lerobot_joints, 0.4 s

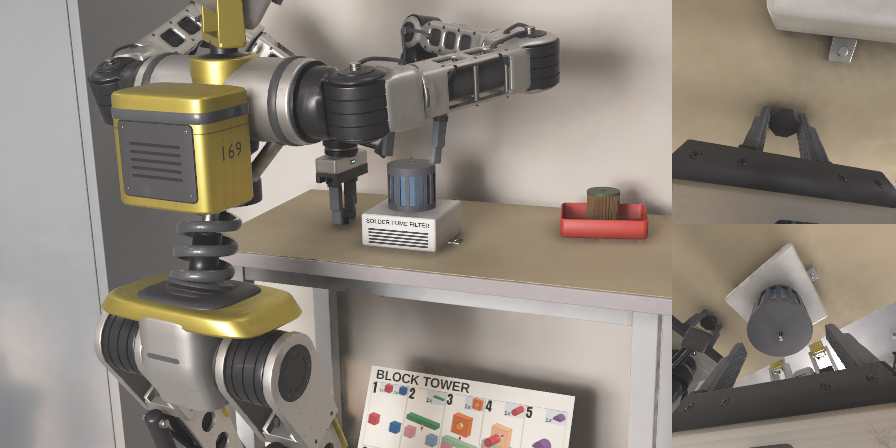R joints 97 33 -88 98 -73 96 -99, 410 -107 1009, -17 4 -98, -26 -97 0, 104. L joints 111 11 -133 92 -67 52 154, 446 61 868, 0 0 -100, -100 2 0, 34. Torso joints 402. Base. Camera -1139 -943 1373, 81 52 -27, 53 -85 -4
{"right_j1.pos": 97.1, "right_j2.pos": 33.3, "right_j3.pos": -88.3, "right_j4.pos": 98.4, "right_j5.pos": -73.4, "right_j6.pos": 96.5, "right_j7.pos": -98.5, "right_grip.pos": 94, "left_j1.pos": 110.5, "left_j2.pos": 11.1, "left_j3.pos": -133.5, "left_j4.pos": 92.5, "left_j5.pos": -66.7, "left_j6.pos": 52.3, "left_j7.pos": 154.4, "left_grip.pos": 31, "t1.pos": 402.4, "forward.pos": 0.0, "left.pos": 0.0, "turn_left.pos": 0.0}

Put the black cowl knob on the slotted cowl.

{"right_j1.pos": 99.5, "right_j2.pos": 46.6, "right_j3.pos": -86.3, "right_j4.pos": 101.7, "right_j5.pos": -71.7, "right_j6.pos": 102.4, "right_j7.pos": -107.1, "right_grip.pos": 94, "left_j1.pos": 116.3, "left_j2.pos": 11.9, "left_j3.pos": -129.4, "left_j4.pos": 93.5, "left_j5.pos": -61.9, "left_j6.pos": 58.4, "left_j7.pos": 154.1, "left_grip.pos": 18, "t1.pos": 403.1, "forward.pos": 0.0, "left.pos": 0.0, "turn_left.pos": 0.0}
